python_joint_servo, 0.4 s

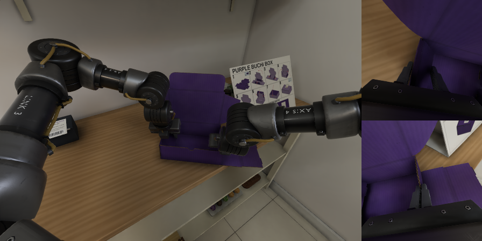R joints 108 -7 -119 93 -53 -29 -7, 618 67 45, 67 20 -71, 28 -96 0, 2. L joints 109 37 -115 114 -69 -19 3, 577 277 41, 45 8 -89, 28 -96 6, 45. Torso joints 655. Base. Head 23 37. Camera 129 34 504, 73 31 -61, 39 -92 0
right.servo_j([1.877, -0.119, -2.082, 1.625, -0.921, -0.498, -0.119])
right.gripper.move(0.002)
left.servo_j([1.902, 0.638, -2.011, 1.995, -1.211, -0.329, 0.047])
left.gripper.move(0.045)
torso.move(0.655)
base.move(0.000, 0.000, 0.000)
head.move(0.403, 0.651)

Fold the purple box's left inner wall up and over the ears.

right.servo_j([1.875, -0.119, -2.082, 1.617, -0.920, -0.487, -0.126])
right.gripper.move(0.000)
left.servo_j([1.947, 0.538, -2.102, 1.964, -1.273, -0.287, 0.077])
left.gripper.move(0.007)
torso.move(0.654)
